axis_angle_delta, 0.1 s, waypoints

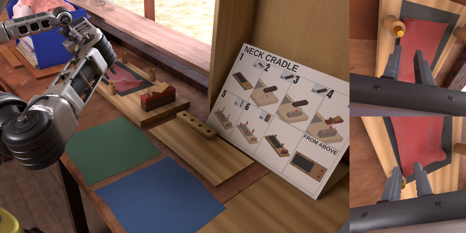R 585 61 989, 38 -15 -91, 85 -34 41, 22. L 644 208 989, 37 -15 -92, 85 -34 40, 22. Base. Camera -228 -685 1517, 72 41 -56, 50 -87 1

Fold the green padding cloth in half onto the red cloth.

right position: -1.0 0.3 2.2; rotation: 0.25 0.97 -0.01 1.4
left position: -0.9 0.3 2.2; rotation: 0.02 1.00 -0.01 0.2
